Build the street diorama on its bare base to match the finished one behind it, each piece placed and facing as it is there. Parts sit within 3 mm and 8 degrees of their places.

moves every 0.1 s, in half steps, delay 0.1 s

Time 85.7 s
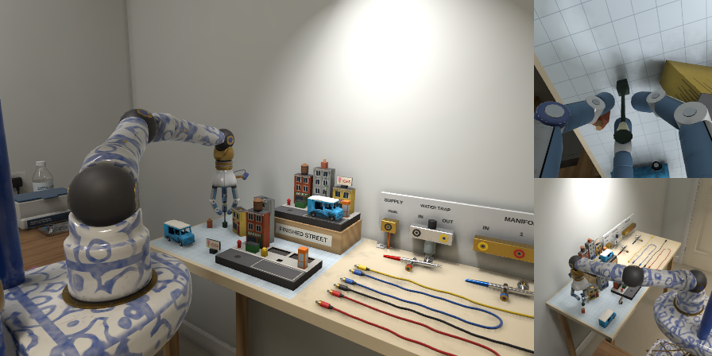C511 R462585537500600500512500401020t500482647i516509647m484509647e414509472

hold
Rt500504500i497499500m503498500
Rt500506500i495498500m505497500
Rt500506500
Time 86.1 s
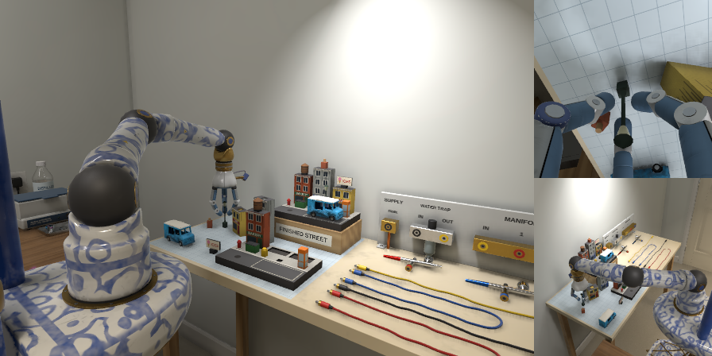C511 R463586537500600500512500401019t500483647i515509647m485509647e414510472

Rt500506500i495497500m505497500
Rt500506500i495497500m505497500
Rt500506500i495497500m505497500
R500496498t500505500i495497500m505497500
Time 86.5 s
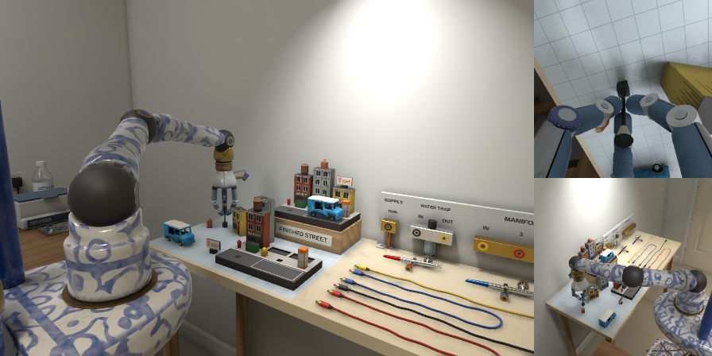C511 R463586537500600500512500401004t500491647i510506647m491505647e414510472

R500484498t500503498i497498498m503498498
R500472500t500504497i495497496m506497496
R500466500
R500468500
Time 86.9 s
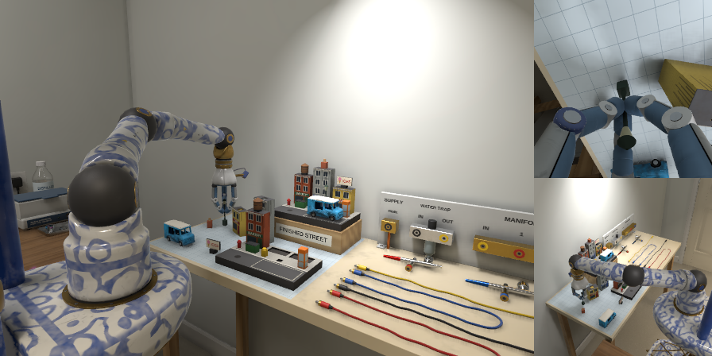C511 R462582537501600500512500401000t500493647i508505647m492504647e414508472

R500480500m505498497
hold
hold
hold
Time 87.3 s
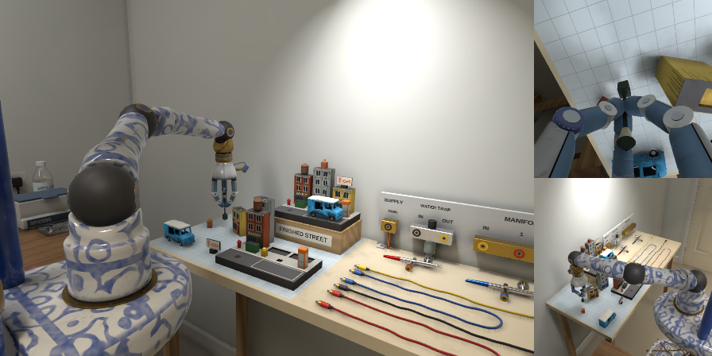C511 R463578537500600500512500401000t500494647i508505647m493504647e415506471

R494476477
R489452451
R493440430e458444466
R504444421
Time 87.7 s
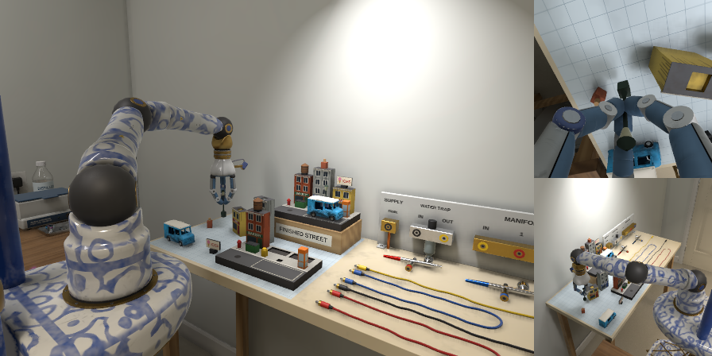C511 R461573531500600500512500401000t500494647i508505647m493505647e411501468

R513452412498498500500
R521458405
R529466407
R535472406e493460467
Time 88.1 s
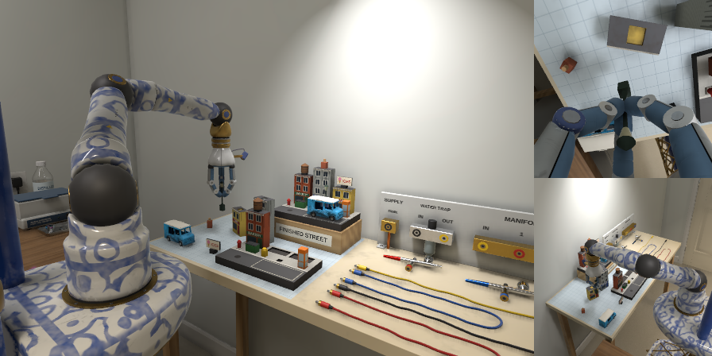C511 R464562513500600501513501401000t500494647i508505647m493505647e404488458

R539478406
R541484407
R545490409
R549494409496498500500
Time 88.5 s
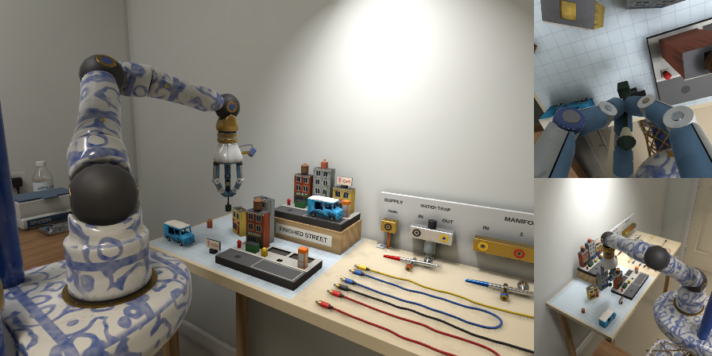C511 R472558493500600501513501401000t500494647i508505647m493505647e404478451

R553498410
R557502412e529484491
R560510416
R562518421i495499498
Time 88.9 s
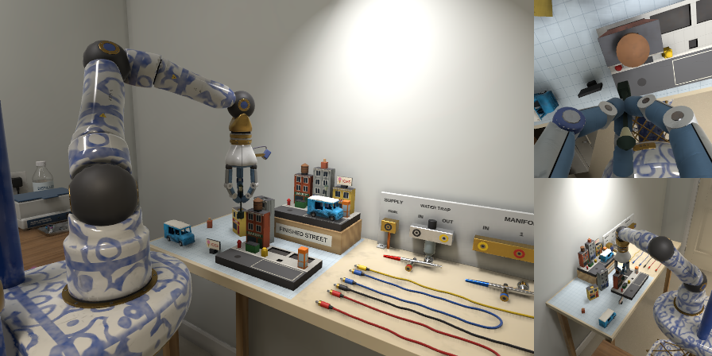C511 R483557473499600500514500401000t500494647i508505647m493505647e410473447

R567528429
R568538439
R566552459
R564564481498498498500
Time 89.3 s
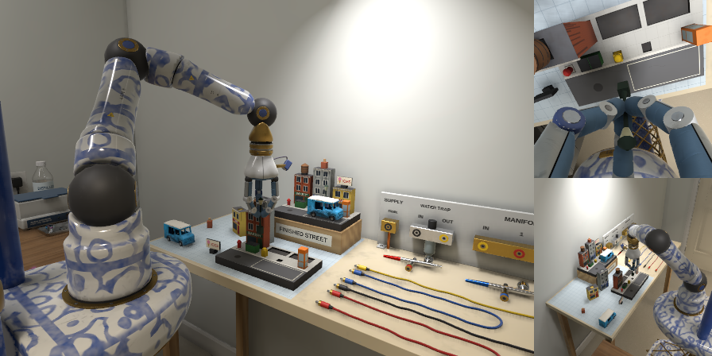C511 R497564458499600499514499401000t500494647i508505647m492505647e422471448

R549564503
R530556515
R514532515
hold
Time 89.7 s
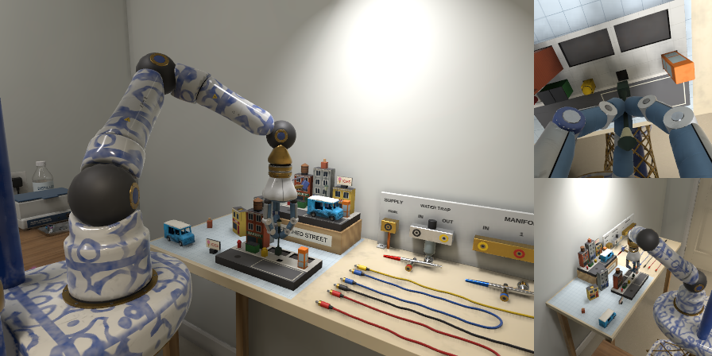C511 R508577457499600498515498401000t500494647i508505647m492505647e435479455

hold
hold
R498504502500498500500
R498508502498496500500
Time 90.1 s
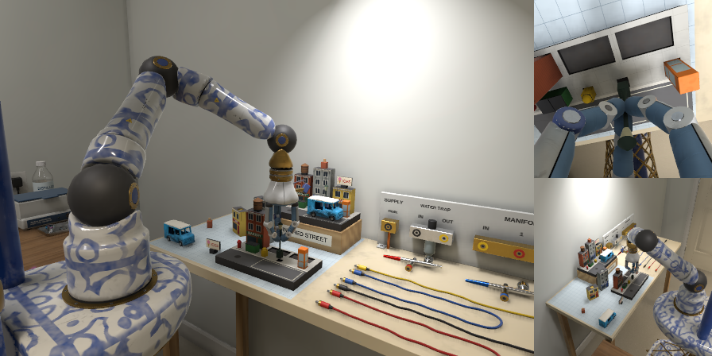C511 R508578457500600498515498401000t500494647i508505647m492505647e436479456

R500508500498496500500
R500506500i495497497
R500506500
R500506500
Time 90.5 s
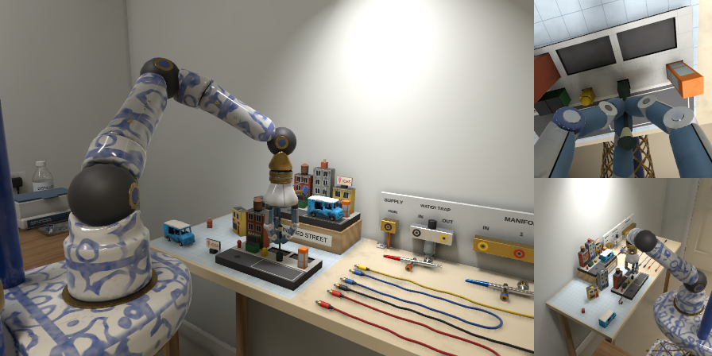C511 R508580458500600497517497402000t500494647i508505647m492505647e436480456

R500508500e499510508
R500508500e499510508
Re500504504
hold
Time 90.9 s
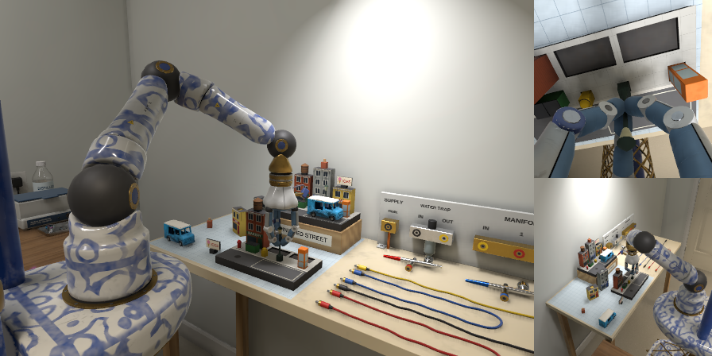C511 R508582458500600497517497402000t500494647i508505647m492505647e436482458

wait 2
Rt500501500i497499499m503499499
Rt500501500i499500500m501500500
Rt500499500i501500500m499500500
Rt500498500i501501500m499501500
Rt500497499i502501499m498501499
Rt500497500i503502500m497502500
Rt500491500i507504500m493504500
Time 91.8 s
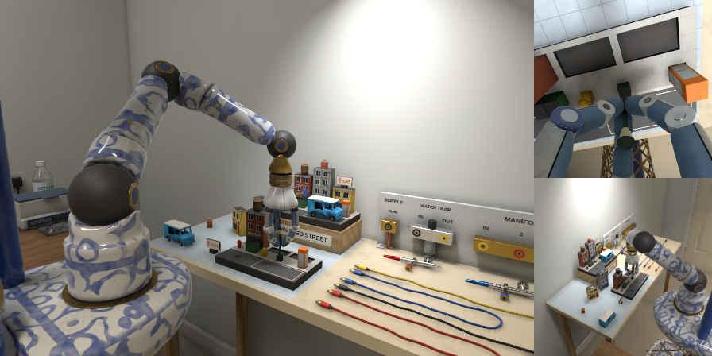C511 R508582458500600497517497402004t500491647i509506647m491506647e436482458

Rt500489500i508504500m492504500
Ri505503500
Rt500496500
Rm499501500
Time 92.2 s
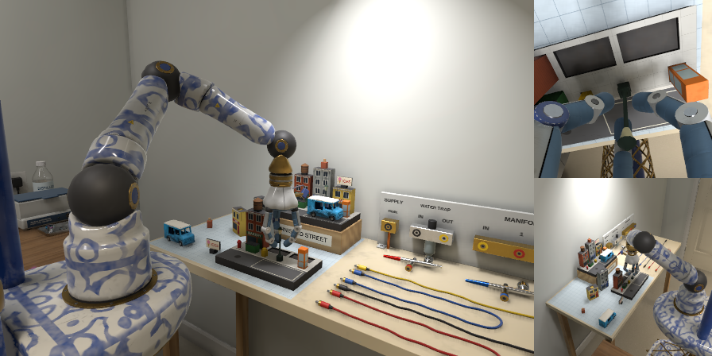C511 R508582458500600497517497402022t500481647i517510646m484509647e436482458

hold
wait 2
R500476500t500495500i505502500m495503500
R500452500t500489500i510505500m490505500
R500444498t500485500i514508500m487508500
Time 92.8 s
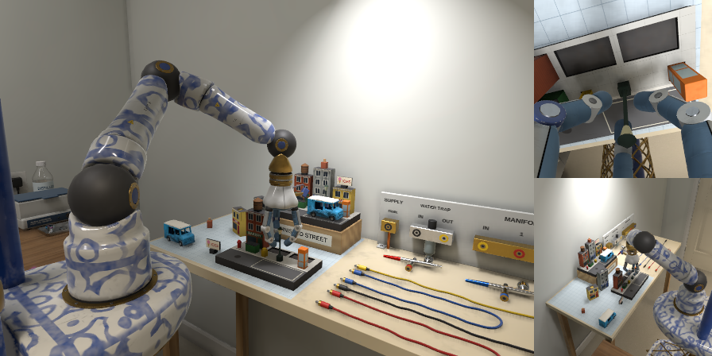C511 R508580458500600497517497402026t500478647i518511647m482511647e435481457

R500442500t500484500i515509500m485508500
R500438504502500504500
R499432510509500507500
R499430532518500514500
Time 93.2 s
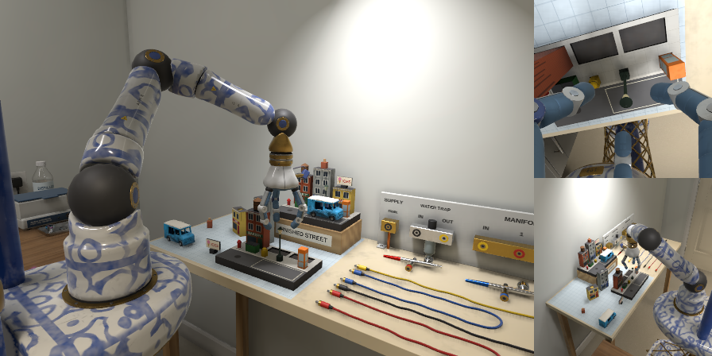C511 R508567458499600498517498402063t500460647i534520647m466519647e433475452

R498432559524500520500
R498444579526502521500
R495458589528502523500e538506500
R492470595528500523500e539514508
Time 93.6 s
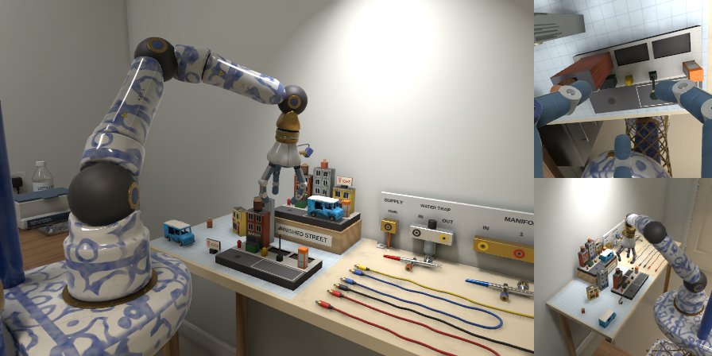C511 R507553470487598514516516403067t500458647i536521647m464521647e438471447

R490480600528500523500e539518510
R486494600530502523500e537520512
R482506598530502521500e534524515
R480524584528502519500
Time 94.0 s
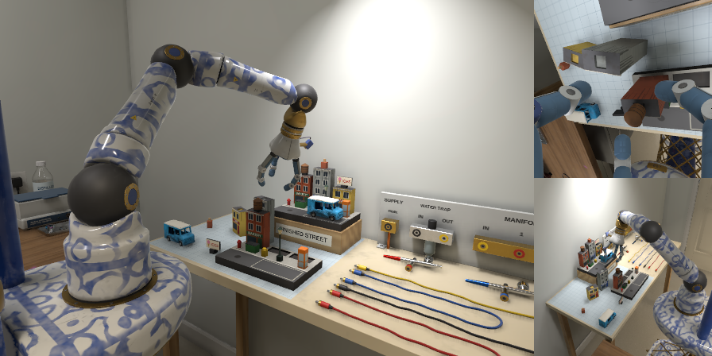C511 R504548492471590533511538408067t500458647i536521647m464521647e446475449

R478534564524502518500
R485524536515502511500
hold
hold
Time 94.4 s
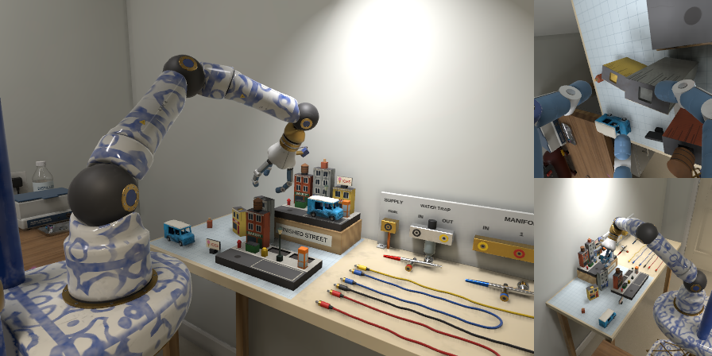C511 R500552506461580547505552415067t500458647i536521647m464521647e450479452

hold
hold
hold
R500522500
R500544500
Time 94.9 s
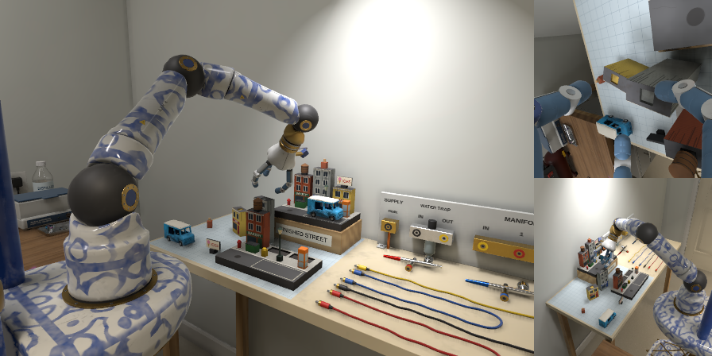C511 R500553506461579547505553415067t500458647i536521647m464521647e450479452

R502556500
R502560500e510526519
R500558500e508528519
R498550500e508522515
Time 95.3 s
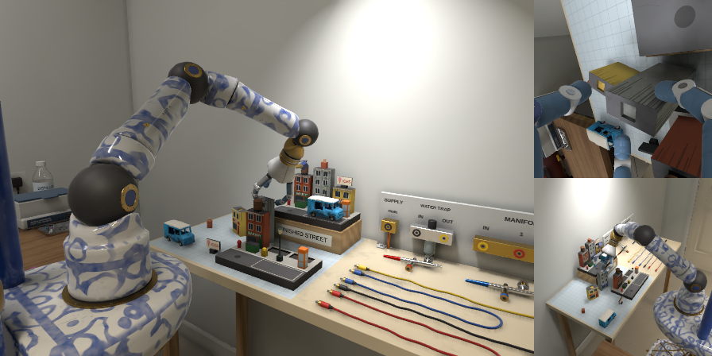C511 R500564506461579547505553415067t500458647i536521647m464521647e452483455

R500530498e505514510
R500514500
hold
R500500500
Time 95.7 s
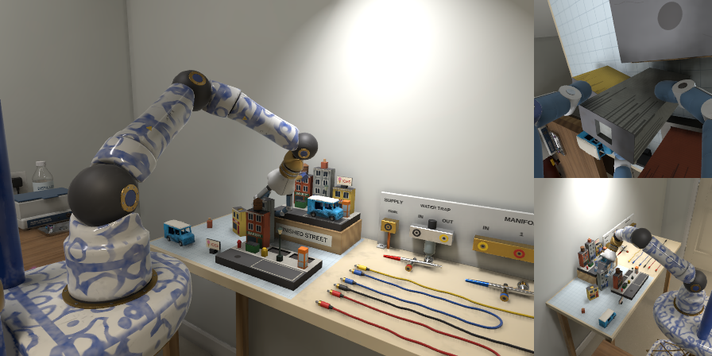C511 R500571506461579547505553415067t500458647i536521647m464521647e453487457

Rt500503500i498498500m503499500
Rt500509500i493496500m508496500
R500500500t500513500i490494500m511494500
Rt500513500i489494500m511494500
Rt500512500i489494500m511494500
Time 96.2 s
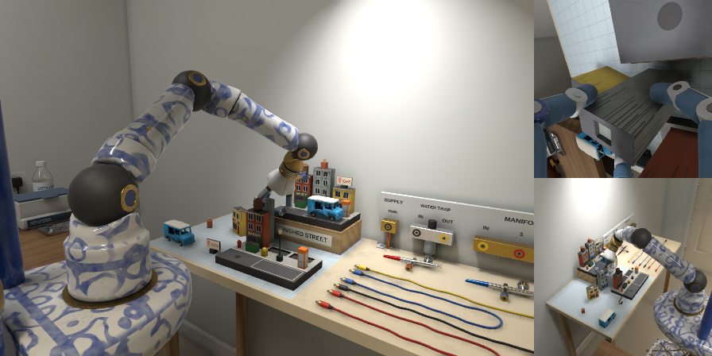C511 R500571506461579547505553415052t500467647i531517647m470517647e453487457

Rt500501499i496498499m502499499
Rt500503498i497499498m506496497
Rt500505497i496499497m509494495
R500496500t500505498m509494496
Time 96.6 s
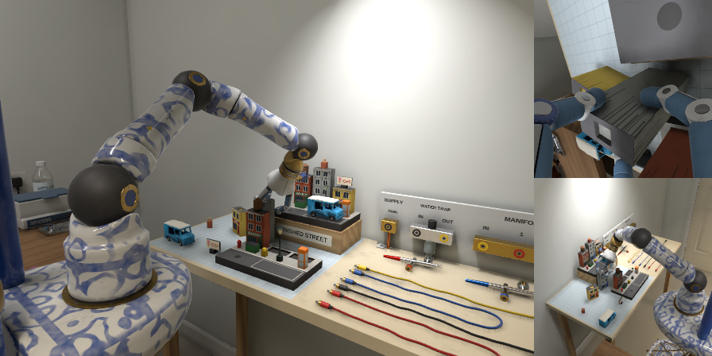C511 R500572506461579547505553415041t500473647i524513646m473516647e453487457

R500484498t500506498i494499498m508494497
R500472500i494499499
R500464500t500505499i494500499
R500466500
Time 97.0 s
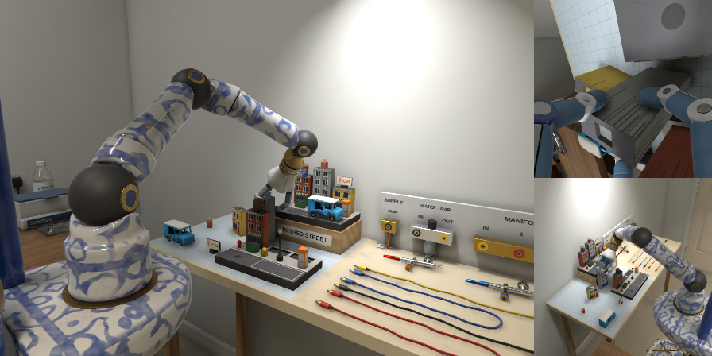C511 R500569506461579547505553415039t500474646i524513645m474516647e453485456

R500478498
hold
hold
R500500500
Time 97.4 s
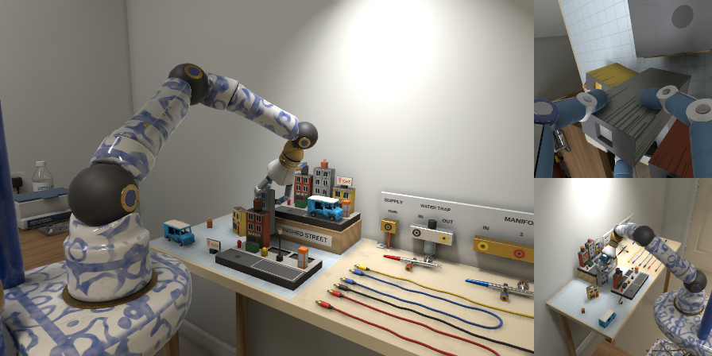C511 R500564506461579547505553415039t500475646i523513646m474516647e452483455

R502498498
R513488489500496502500i495501499m508492497
R526478477500492504500
R546474461498490504500
R561472444498486504500e559520488
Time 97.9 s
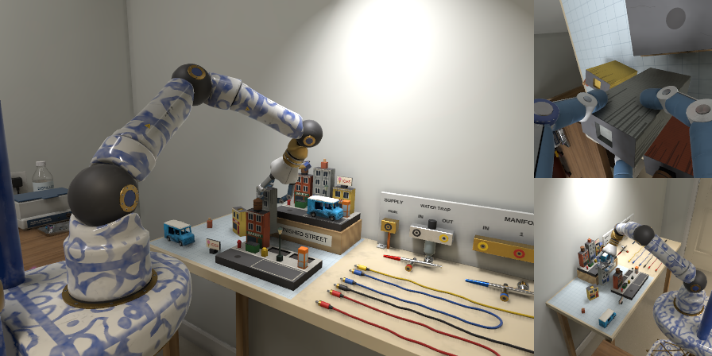C511 R503562504459579546506553415039t500475646i523514646m473516647e455484454

R569474431499484506500i495497498m509494497
R563484423497484506500
R542500413497484506500
R513514414499484506500e537498468
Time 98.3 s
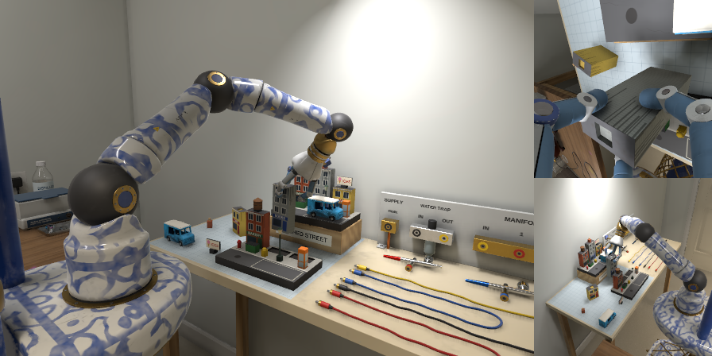C511 R516557489451578540514552416039t500475646i523512645m474516647e469488450

R485522435498486504500
R468524457496488504500i496500499m508493497
R466526483
R478520498
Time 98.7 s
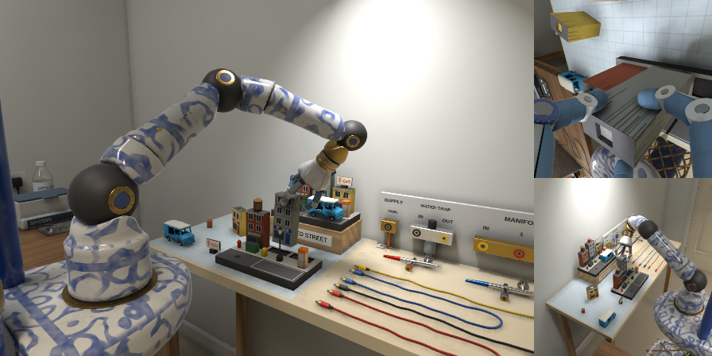C511 R515561474444576533521551417038t500475646i523512645m474516647e473487446

R490510503
R496502502i495501499m508492497
hold
hold
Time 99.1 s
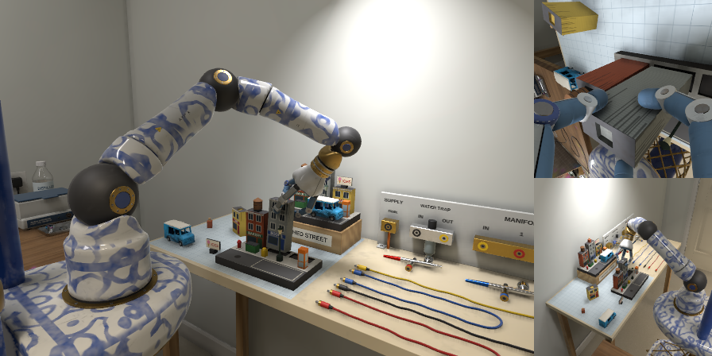C511 R512564474444576532521551417038t500475646i522512645m474516647e471487447

R502504500500498502500
R502508502
R502508502498498502500
R500506500
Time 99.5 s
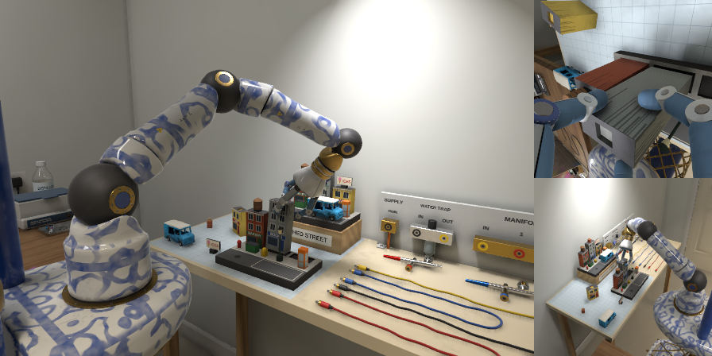C511 R512565475443576532521551417038t500475646i522512645m473516647e472488447

R502504500
R504500500i496502499m508491496
R502500498502502496500
R493502495503502494500i496498499m509494497
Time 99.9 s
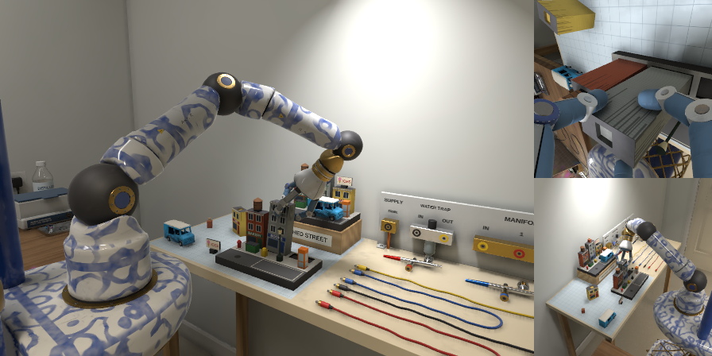C511 R512566475442576531522551416038t500475646i522512645m473516647e473489447

R487504493505500491500
R487506493505500489500
R493506495503500494500
R496506498
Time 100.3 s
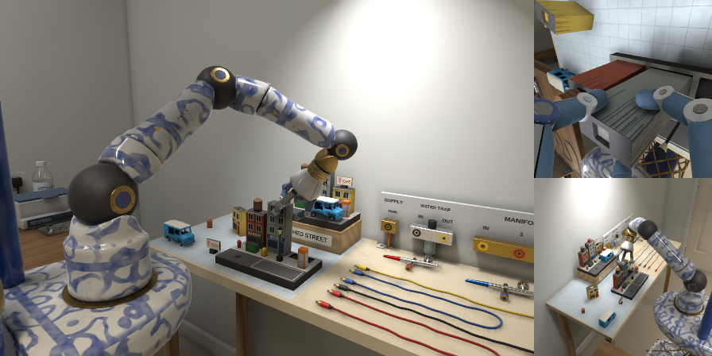C511 R511567473447578534524552418037t500475646i521510645m473514647e469485447

hold
Ri498502500m510497498
hold
R498500502
R498494502
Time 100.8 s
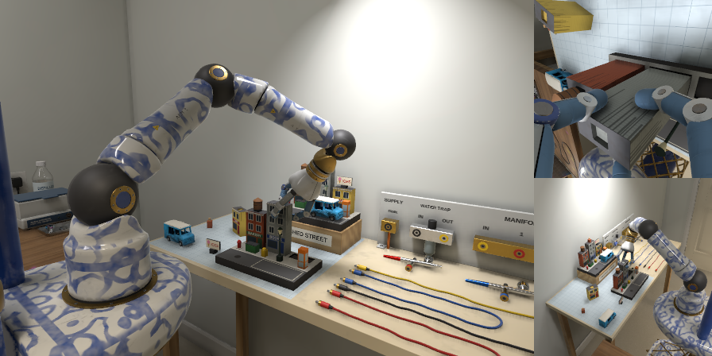C511 R510567473448578534524552418037t500475646i521509645m473514647e469485446

R498488500
R498484500i496502499m509494497
R500488500
hold
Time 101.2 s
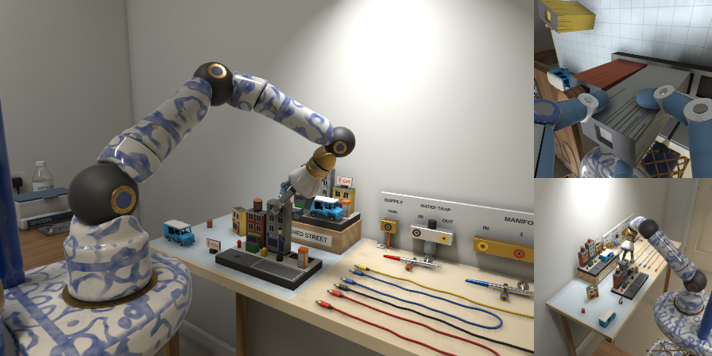C511 R510565473448578534525552418037t500476646i522511645m474517647e468483446

R500498500
hold
hold
R504502502496500502500
R507504505493500507500i495502499
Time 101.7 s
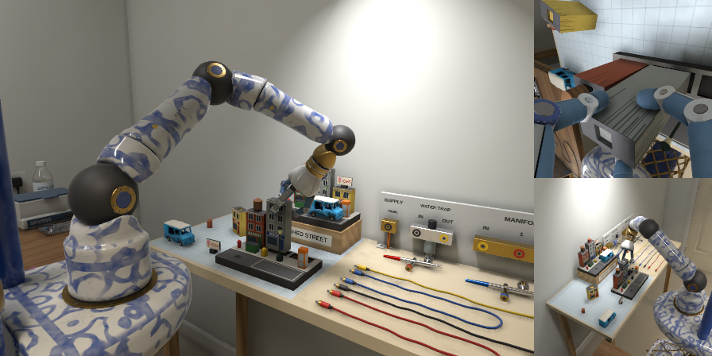C511 R510564473448578534524552418037t500476646i522511645m473516647e468483446

R509504507491500509500
R509504505491500509500
R506506503
R502506502498500502500
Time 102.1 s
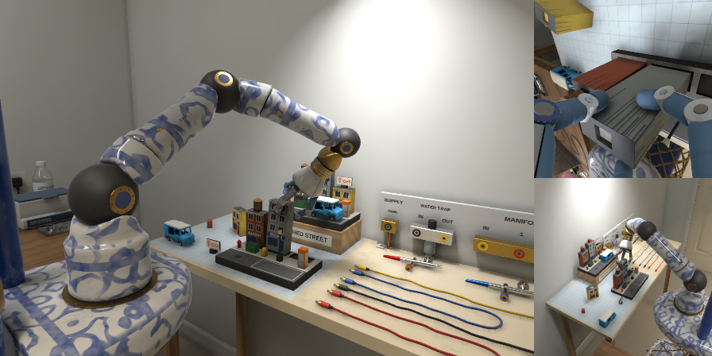C511 R512566475443577529522548415037t500476646i522511645m473516647e472488447

R502502500
R504500500
R502500498502500496500
R493502495503500494500
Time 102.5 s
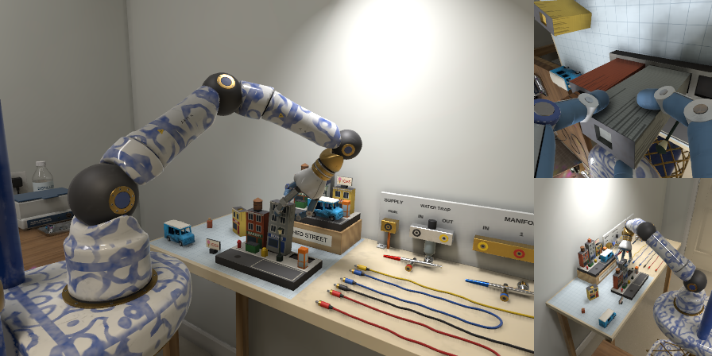C511 R512567475443577529521548415037t500476646i522511645m473516647e473489447

R487504493505500491500t500502499i494502499m509493497
R487508493505500489500
R492504497503500494500e482490504
hold
